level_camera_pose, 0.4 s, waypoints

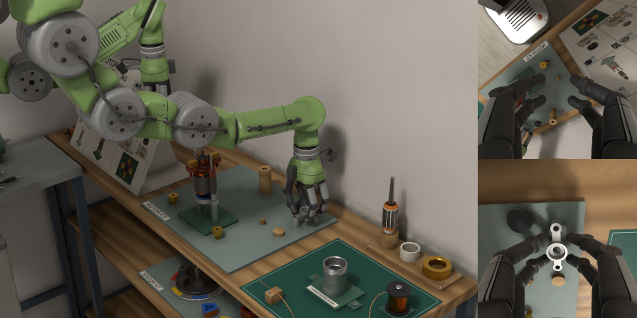R 121 888 1428, 0 100 0, 59 0 -81, 24, tips 19 -20 147, 18 20 146, -18 20 146, -18 -20 147. L -227 686 1587, 1 100 0, -1 0 100, 33, tips 18 25 146, 18 -24 146, -18 -25 147, -18 24 147. Base. Camera 927, -2 46 89, 100 5 0
R530722607500600500559500419024t500500500i500500500m500500500r500500500 L443671647501600500499500600033t500500500i500500500m500500500r500500500 B500500500

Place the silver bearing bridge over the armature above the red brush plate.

R530722607500600500559500419013t500507500i500495500m500494500r500507500 Lt500501500i500499500m500501500r500499500
